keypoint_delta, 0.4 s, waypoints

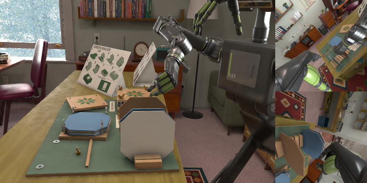R 58 276 865, -81 56 -14, 35 28 -89, 2, tips 15 34 124, 16 60 126, 6 43 74, -10 40 66, -21 39 59. L 233 49 741, 0 100 0, 99 0 -14, 96, tips 15 12 123, 21 -106 124, 4 -106 125, -13 -107 122, -28 -104 102. Base. Camera 508, 1 31 95, 100 -2 0

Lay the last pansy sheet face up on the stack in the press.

R554494407527534521514522526t500500500i501500500m500500499r500500500l501501500 L501500499 B500500500
